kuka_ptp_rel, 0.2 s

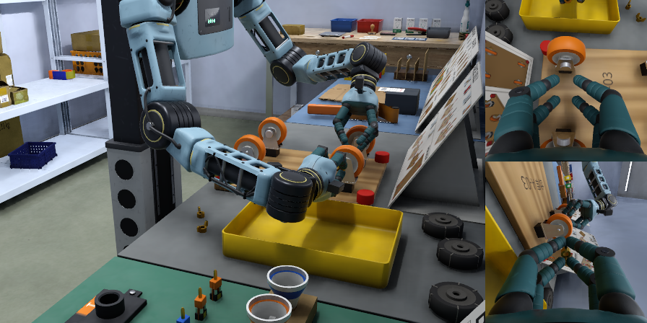R joints 13 15 16 67 93 -104 -91, 459 -206 956, 11 99 -10, 14 8 99, 0, tips 18 -7 130, 19 7 130, -19 7 131, -19 -8 131. L joints 26 18 -36 94 61 -80 40, 462 -4 950, 0 -64 -77, -100 -3 2, 19, tips 18 18 131, 19 -17 131, -19 -17 131, -19 17 131. Torso joints 803. Base. Camera 658 -1171 1316, -35 87 -34, 93 37 -1

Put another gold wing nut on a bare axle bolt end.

L: PTP_REL {A1 -0.09, A2 -0.24, A3 -0.21, A4 -0.39, A5 -0.21, A6 0.35, A7 -0.17}
L: GRIP(18.9)
